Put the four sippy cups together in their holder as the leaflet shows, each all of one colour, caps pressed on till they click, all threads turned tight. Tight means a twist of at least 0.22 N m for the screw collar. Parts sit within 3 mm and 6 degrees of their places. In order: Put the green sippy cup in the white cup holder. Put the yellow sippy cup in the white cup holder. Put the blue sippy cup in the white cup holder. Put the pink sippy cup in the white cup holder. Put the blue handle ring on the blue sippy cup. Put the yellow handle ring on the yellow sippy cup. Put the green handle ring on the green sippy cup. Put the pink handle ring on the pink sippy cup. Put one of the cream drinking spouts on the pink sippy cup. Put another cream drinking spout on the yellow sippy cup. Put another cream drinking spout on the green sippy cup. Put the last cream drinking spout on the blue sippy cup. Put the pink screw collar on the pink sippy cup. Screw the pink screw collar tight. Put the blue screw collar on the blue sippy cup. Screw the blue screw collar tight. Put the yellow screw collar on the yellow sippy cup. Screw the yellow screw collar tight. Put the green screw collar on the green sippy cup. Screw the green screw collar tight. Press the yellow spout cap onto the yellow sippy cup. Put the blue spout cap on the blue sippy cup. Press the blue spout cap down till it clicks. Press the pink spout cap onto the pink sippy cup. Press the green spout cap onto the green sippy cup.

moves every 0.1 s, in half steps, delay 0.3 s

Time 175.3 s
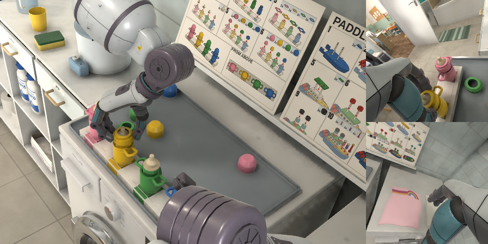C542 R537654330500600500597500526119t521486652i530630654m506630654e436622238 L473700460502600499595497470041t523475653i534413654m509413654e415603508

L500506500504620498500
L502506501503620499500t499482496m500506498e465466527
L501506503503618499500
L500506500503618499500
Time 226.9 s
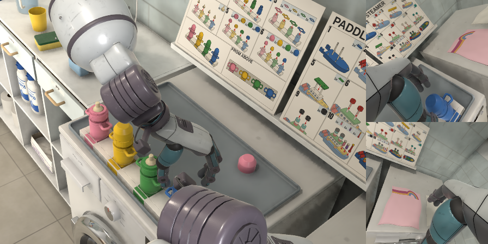C542 R537653331500600500597500526119t521486652i530630654m506630654e436622238 L511688417497600500404497473063t521484654i534400655m509401655e421592498

L571558578501480498500
L570554575499480497500
L569554574501480496500
L568556576502480497500e523542477
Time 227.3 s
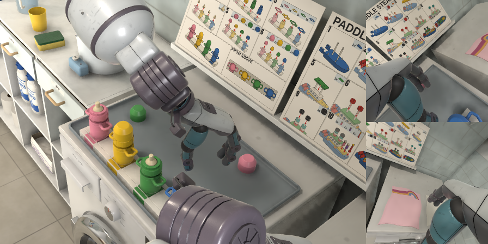C542 R537654331500600500597500526119t521486652i530630654m506630654e436622238 L524690431497600500408497461063t521484654i534400655m509401655e422596498

L569556577502480497500
L570556575502480497500
L567558573502480497500
L550554555502486497500
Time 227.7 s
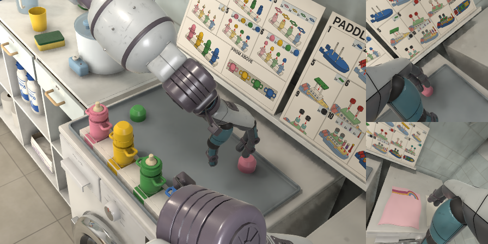C542 R537653331500600500597500525119t521486652i530630654m506630654e436622238 L540702449498600500415498447063t521484654i534400655m509401655e427607493

L531548537502490497500
L513530516
hold
L500502500
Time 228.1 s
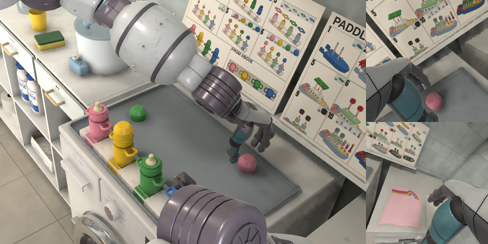C542 R537654331500600500597500525119t521486652i530630654m506630654e436622238 L551712461498600500422499438063t521484654i534400655m509400655e431615488

hold
L500506500t500498500i500502500m500502500
L500528500t500494500i500505500m500506500
L503548499t500491500i500509500m500509500
